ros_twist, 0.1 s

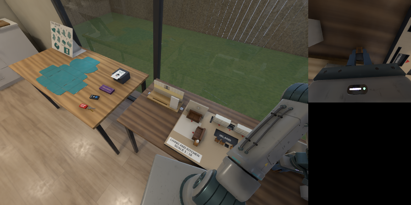R 326 -428 29, 0 0 -100, 1 100 0, 19. Base. Camera -4 172 777, 60 19 -78, 30 -95 0

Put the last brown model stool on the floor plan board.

twist: {linear: {x: 0.032, y: 0.135, z: 0.134}, angular: {x: 0.00, y: 0.00, z: 0.71}}
gripper: {position: 0.012}
cmd_vel: {linear: {x: 0.000, y: 0.000}, angular: {z: 0.00}}
